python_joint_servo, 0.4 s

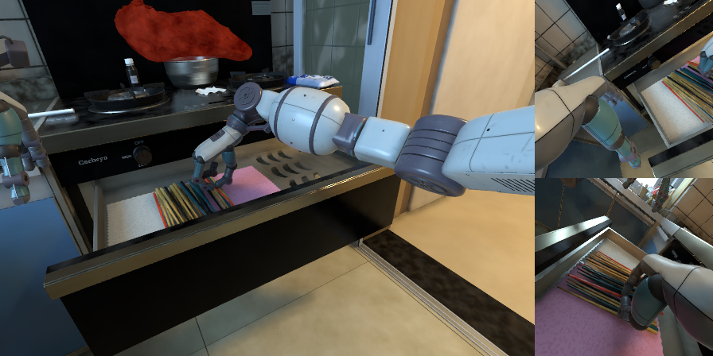R joints 100 23 -48 61 91 -78 -65, 920 -79 31, 1 13 -99, 4 99 13, 0, tips 24 47 133, 28 68 136, 9 55 84. L joints 83 26 -14 109 28 -106 22, 825 252 209, 0 0 -100, -100 0 0, 119, tips 21 13 152, 30 -130 154, 6 -130 154. Torso joints 191. Camera 268 90 403, 79 -40 -47, -48 -88 -5
right.servo_j([1.742, 0.403, -0.829, 1.058, 1.584, -1.365, -1.141])
right.gripper.move(0.000)
right.move_thumb(0.024, 0.047, 0.133)
right.move_index(0.028, 0.068, 0.136)
right.move_middle(0.009, 0.055, 0.084)
left.servo_j([1.453, 0.462, -0.247, 1.908, 0.492, -1.855, 0.378])
left.gripper.move(0.119)
left.move_thumb(0.021, 0.013, 0.152)
left.move_index(0.030, -0.130, 0.154)
left.move_middle(0.006, -0.130, 0.154)
torso.move(0.191)

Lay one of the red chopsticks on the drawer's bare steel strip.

right.servo_j([1.753, 0.406, -0.824, 1.068, 1.586, -1.378, -1.124])
right.move_thumb(0.025, 0.055, 0.129)
right.move_index(0.029, 0.060, 0.131)
right.move_middle(0.009, 0.056, 0.080)
